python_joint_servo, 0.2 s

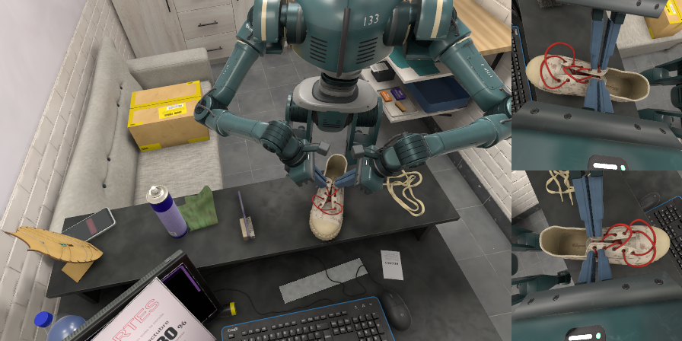R joints 51 29 -53 104 -101 83 -36, 431 -19 71, -5 55 -83, 100 10 0, 7. L joints 62 39 -68 104 -86 67 -39, 432 31 77, -6 -64 -77, -100 9 1, 2. Torso joints 487. Base. Camera 951 -30 785, -59 -19 -79, -20 98 -9
right.servo_j([0.896, 0.506, -0.920, 1.809, -1.756, 1.452, -0.620])
right.gripper.move(0.007)
left.servo_j([1.079, 0.680, -1.179, 1.815, -1.496, 1.167, -0.676])
left.gripper.move(0.002)
torso.move(0.487)
base.move(0.000, 0.000, 0.000)

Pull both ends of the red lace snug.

right.gripper.move(0.000)
left.servo_j([1.078, 0.678, -1.181, 1.814, -1.498, 1.165, -0.676])
left.gripper.move(0.000)
